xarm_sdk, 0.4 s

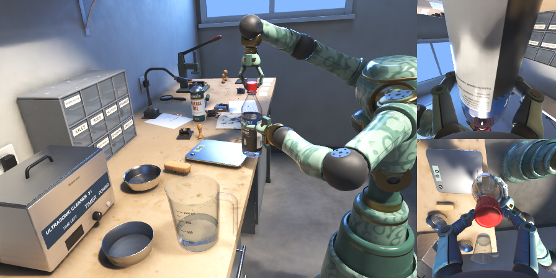R 438 43 279, 1 -2 -100, -100 8 -1, 27, tips 0 -17 96, 0 21 96. L 439 41 158, 64 -76 0, 76 64 0, 55, tips 0 33 96, 0 -33 97. Camera 312 976 519, 26 -88 -41, -96 -25 -7
right.set_servo_cartesian([438.5, 42.7, 279.1, -179.2, -0.8, -94.4])
right.set_gripper_position(275)
right.move_thumb(0.0, -17.0, 95.7)
right.move_index(0.0, 20.8, 96.3)
left.set_servo_cartesian([439.2, 40.6, 157.7, 79.2, 89.9, 29.3])
left.set_gripper_position(561)
left.move_thumb(0.0, 32.5, 96.2)
left.move_index(0.0, -33.3, 97.3)

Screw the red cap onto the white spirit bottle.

right.set_servo_cartesian([438.0, 42.5, 278.6, -179.2, -0.8, -94.4])
right.set_gripper_position(120)
right.move_thumb(0.0, 14.4, 74.3)
right.move_index(0.0, -23.2, 58.2)
left.set_servo_cartesian([439.4, 40.6, 157.7, 89.1, 89.9, 39.2])
left.set_gripper_position(410)
left.move_thumb(0.0, -0.2, 87.2)
left.move_index(0.0, 14.4, 76.0)
